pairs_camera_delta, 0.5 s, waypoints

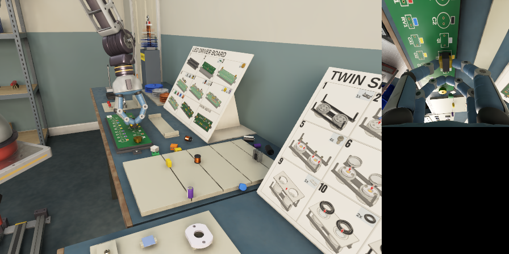R -192 -22 840, 15 97 17, 92 -20 34, 21, tips 18 -17 147, 18 19 147, -18 7 142, -18 -6 142. Base. Camera 339, 0 -93 -37

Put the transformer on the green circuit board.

position x=+0 y=+4 z=+2 rotation rx=-0.1 ry=-0.1 rz=+0.1 grip=-15 thumb thumb_x=+0 thumb_y=+11 thumb_z=-4 index index_x=+0 index_y=-16 index_z=-6 middle middle_x=+0 middle_y=-2 middle_z=-1 ring ring_x=+0 ring_y=+1 ring_z=-1
